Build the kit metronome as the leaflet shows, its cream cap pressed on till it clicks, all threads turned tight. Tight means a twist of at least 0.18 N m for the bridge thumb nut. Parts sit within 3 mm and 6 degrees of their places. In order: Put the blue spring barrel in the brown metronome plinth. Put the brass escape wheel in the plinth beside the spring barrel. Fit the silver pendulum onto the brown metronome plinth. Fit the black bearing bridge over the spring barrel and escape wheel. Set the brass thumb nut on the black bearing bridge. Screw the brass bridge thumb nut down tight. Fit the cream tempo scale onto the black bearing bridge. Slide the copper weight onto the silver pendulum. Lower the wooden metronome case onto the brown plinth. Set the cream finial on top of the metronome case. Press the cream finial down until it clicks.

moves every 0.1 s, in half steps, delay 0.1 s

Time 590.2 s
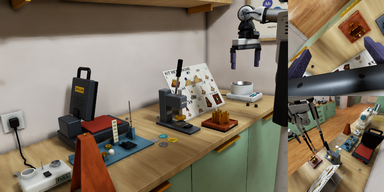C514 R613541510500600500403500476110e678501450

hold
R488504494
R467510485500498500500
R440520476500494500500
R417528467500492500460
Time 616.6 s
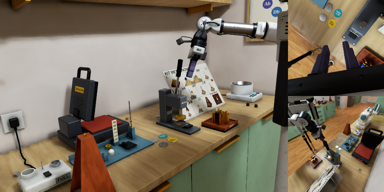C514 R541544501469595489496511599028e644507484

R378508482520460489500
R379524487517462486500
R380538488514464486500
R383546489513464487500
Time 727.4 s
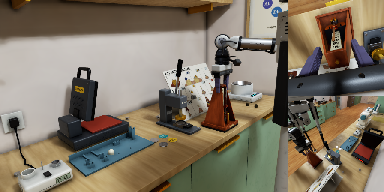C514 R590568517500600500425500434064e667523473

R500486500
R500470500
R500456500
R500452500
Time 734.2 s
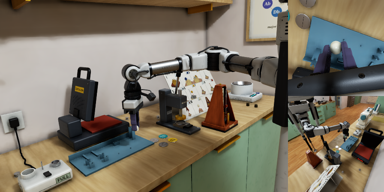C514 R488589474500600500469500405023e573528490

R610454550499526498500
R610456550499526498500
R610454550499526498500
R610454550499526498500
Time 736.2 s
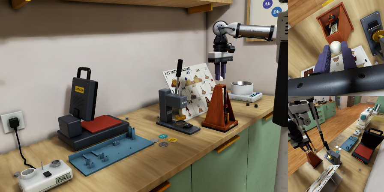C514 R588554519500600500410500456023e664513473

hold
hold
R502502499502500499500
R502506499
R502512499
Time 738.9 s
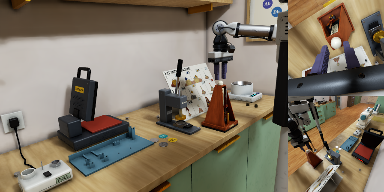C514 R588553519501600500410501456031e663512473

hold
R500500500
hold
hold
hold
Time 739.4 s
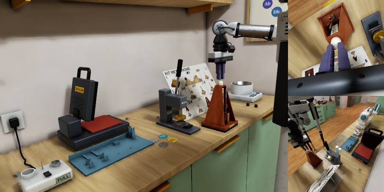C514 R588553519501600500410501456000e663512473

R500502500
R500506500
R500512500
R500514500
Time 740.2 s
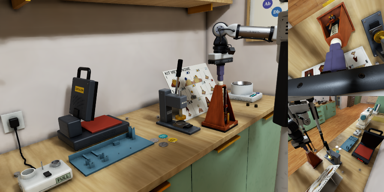C514 R588555519501600501410501456000e664513473

R500528500
R500530500
R500532500
R500534500
hold
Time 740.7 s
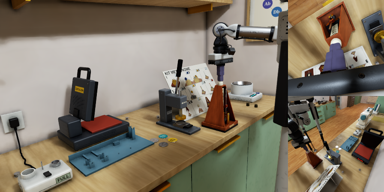C514 R588555519501600501410501456000e664513473

hold
R500510500
R502484499497500500540
R505452493498500501540
R512424486500500500540
R518412481500500500540
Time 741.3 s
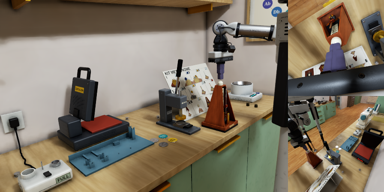C514 R589551518501600500410501456000e664511472

R519414479500500500540
R516430482500500500540
R513450487500500500526
R507474492
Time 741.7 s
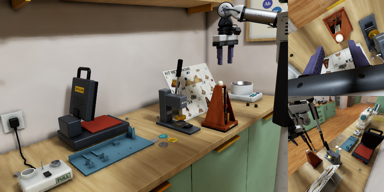C514 R593532514500600501410501456065e665503467

hold
R500500500
hold
hold
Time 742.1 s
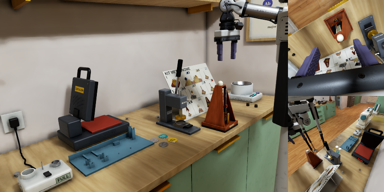C514 R593530513500600500410501456070e665502467

hold
hold
hold
hold
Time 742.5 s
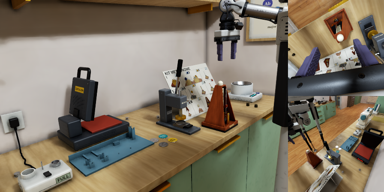C514 R593530513500600500410501456070e665502467

hold
hold
hold
hold
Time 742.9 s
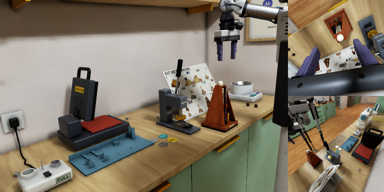C514 R593530513500600500410501456070e665502467

done
